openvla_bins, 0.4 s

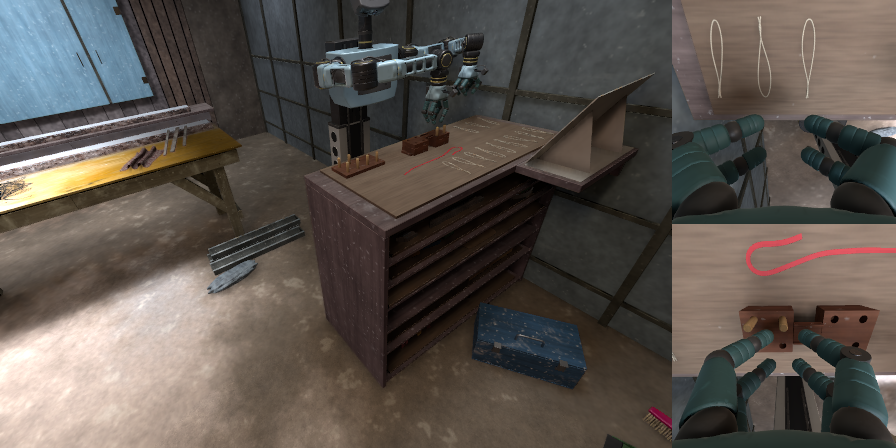R 408 -433 1268, 8 82 57, -83 37 -42, 25, tips 19 -18 131, 19 23 131, -19 17 131, -19 -17 131. L 607 -599 1437, 8 82 57, -83 37 -41, 34, tips 19 25 109, 19 -25 110, -19 -25 110, -19 25 110. Base. Camera 1403, -8 -82 -57

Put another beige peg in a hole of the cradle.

61 149 112 128 128 128 48 128 128 128 128 126 128 128 128 128 128 128 128 128 128 128 128 128 128 78 128 128 128 128 128 128 128 128 128 128 128 128 128 128 128
